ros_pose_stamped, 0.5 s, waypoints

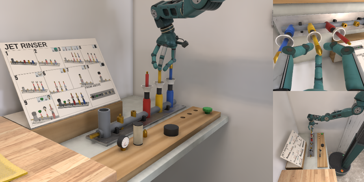R 649 9 200, 4 26 -96, 18 95 27, 29, tips 0 -23 153, 20 12 152, -20 11 153. Base. Camera -293 673 382, 84 -48 -25, -50 -87 0
pose: {position: {x: 0.6489, y: 0.0086, z: 0.1999}, orientation: {x: 0.093, y: 0.987, z: 0.133, w: 0.009}}
gripper: {position: 0.0292}
thumb: {thumb_x: 0.0000, thumb_y: -0.0227, thumb_z: 0.1527}
index: {index_x: 0.0200, index_y: 0.0115, index_z: 0.1523}
middle: {middle_x: -0.0199, middle_y: 0.0115, middle_z: 0.1527}
base: {forward: 0.0000, left: 0.0000, turn_left: 0.000}

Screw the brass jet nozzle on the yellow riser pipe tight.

pose: {position: {x: 0.6492, y: 0.0099, z: 0.1996}, orientation: {x: -0.464, y: 0.876, z: 0.116, w: -0.063}}
gripper: {position: 0.0290}
index: {index_x: 0.0199, index_y: 0.0116, index_z: 0.1517}
middle: {middle_x: -0.0191, middle_y: 0.0112, middle_z: 0.1520}
base: {forward: -0.0001, left: 0.0000, turn_left: 0.000}
